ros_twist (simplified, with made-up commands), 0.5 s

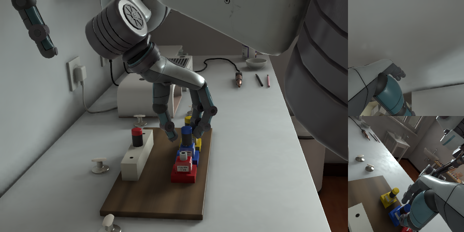R 520 -200 87, -4 3 -100, -99 -14 4, 29, tips 21 33 154, 34 82 154, 9 83 155. L 820 -23 312, 0 0 -100, -100 0 0, 119, tips 22 14 152, 30 -130 154, 6 -130 154. Camera 702 543 408, -20 -91 -35, -97 23 -4

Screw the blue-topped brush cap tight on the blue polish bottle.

right_twist: {linear: {x: -0.005, y: 0.007, z: 0.000}, angular: {x: -0.01, y: -0.04, z: 1.85}}
right_gripper: {position: 0.029}
right_thumb: {thumb_x: 0.000, thumb_y: 0.000, thumb_z: 0.000}
right_index: {index_x: 0.000, index_y: 0.000, index_z: 0.000}
right_middle: {middle_x: 0.000, middle_y: 0.000, middle_z: 0.000}
left_twist: {linear: {x: 0.000, y: 0.000, z: 0.000}, angular: {x: 0.00, y: 0.00, z: 0.00}}
left_gripper: {position: 0.119}
left_thumb: {thumb_x: 0.000, thumb_y: 0.000, thumb_z: 0.000}
left_index: {index_x: 0.000, index_y: 0.000, index_z: 0.000}
left_middle: {middle_x: 0.000, middle_y: 0.000, middle_z: 0.000}
